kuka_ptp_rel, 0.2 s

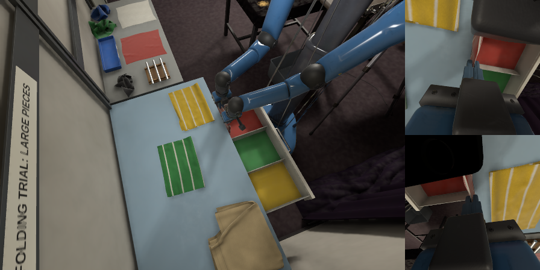R joints 5 -1 92 0 -92 -67, 425 -244 881, -1 0 -100, 89 -46 -1, 4. L joints -38 33 43 12 -74 -83, 476 -149 883, -10 -18 -98, -89 46 0, 4. Torso joints 835. Base. Camera 923 110 1826, -28 -30 -91, -67 74 -4

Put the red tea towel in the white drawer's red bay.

R: PTP_REL {A1 -0.77, A2 -2.01, A3 1.48, A4 -0.19, A5 1.60, A6 1.20}
R: GRIP(0.0)
L: PTP_REL {A1 -0.24, A2 -3.05, A3 4.78, A4 -0.13, A5 -1.00, A6 0.51}
L: GRIP(0.0)
